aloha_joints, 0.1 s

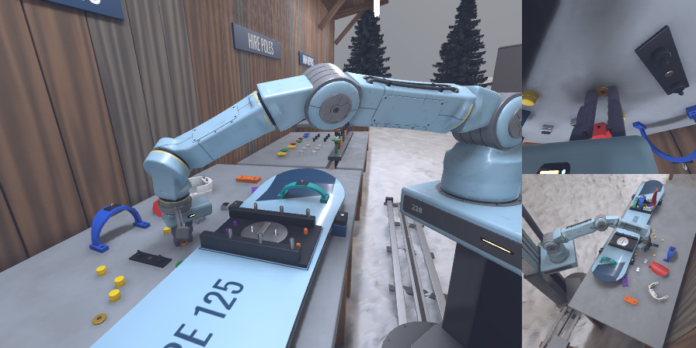R joints 1 74 -25 45 -1 69 35, 768 -143 14, 7 -16 -98, 94 34 1, 17. Torso joints 568. Base. Camera 715 425 325, -25 -92 -30, -96 28 -7
[0.016, 1.292, -0.438, 0.784, -0.011, 1.200, 0.615, 0.24, 0.568, 0.000, 0.000, 0.000]

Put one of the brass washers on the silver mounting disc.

[0.016, 1.295, -0.436, 0.782, -0.008, 1.196, 0.617, 0.11, 0.568, 0.000, 0.000, 0.000]
